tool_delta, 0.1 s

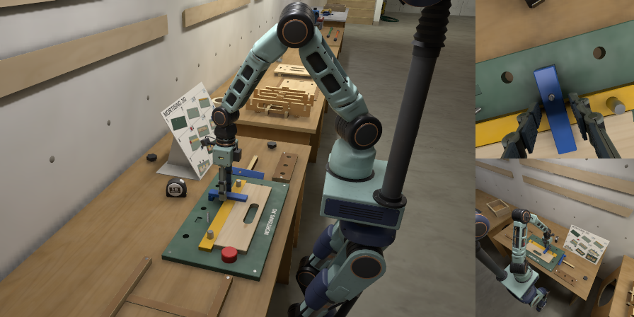R -28 714 1109, 0 100 0, 27 0 96, 45. Base. Camera 1615, 1 47 88, 100 -2 0

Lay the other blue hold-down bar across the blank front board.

R500501485 B500500500
